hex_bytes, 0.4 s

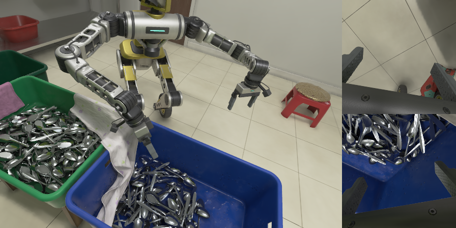R -1 582 461, 46 87 -16, -29 32 90, 110. L 413 525 710, 0 100 0, -95 0 -33, 110. Camera 1078, 9 66 75, 99 -13 0

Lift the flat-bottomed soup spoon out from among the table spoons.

8557CB87A85887A7AE4A7800800806800800800000
